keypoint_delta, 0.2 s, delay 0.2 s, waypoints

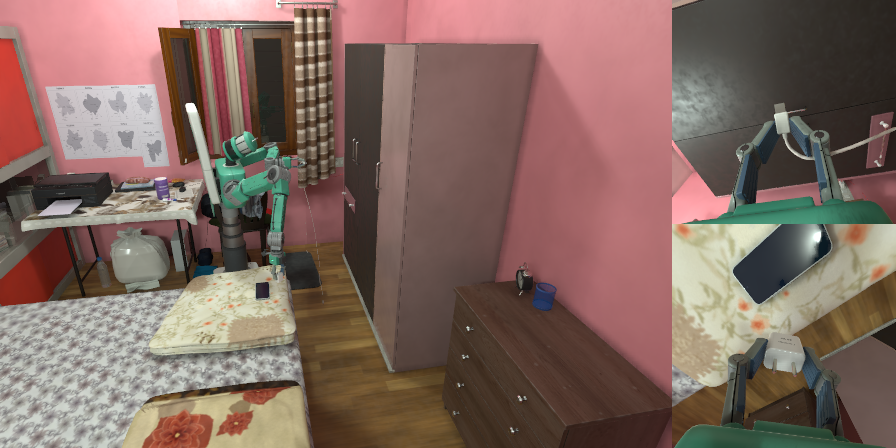R -306 1129 1850, 0 100 1, 60 -1 80, 41. L -223 733 2638, 98 0 18, 0 100 0, 16. Base. Camera 1892, 0 41 91, 100 0 0

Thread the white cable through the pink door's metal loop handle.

R500500500506499508495499492 L500499502500486497501518497 B515499487
